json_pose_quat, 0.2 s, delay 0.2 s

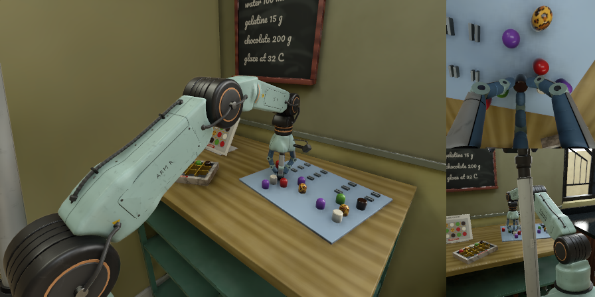R 636 52 42, 1 0 -100, -89 46 -1, 22, tips 0 -20 147, 17 10 147, -16 9 147. Base. Camera -34 -344 454, 64 67 -39, 71 -70 -3
{"arm": {"position": [0.636, 0.052, 0.042], "rotation": [0.003, -0.517, 0.856, -0.002], "gripper": 0.022, "thumb": [0.000, -0.020, 0.147], "index": [0.017, 0.010, 0.147], "middle": [-0.016, 0.009, 0.147]}, "base": [0.000, 0.000, 0.000]}

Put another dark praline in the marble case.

{"arm": {"position": [0.637, 0.052, 0.048], "gripper": 0.007, "thumb": [0.000, -0.015, 0.145], "index": [0.010, 0.006, 0.144], "middle": [-0.010, 0.005, 0.144]}}
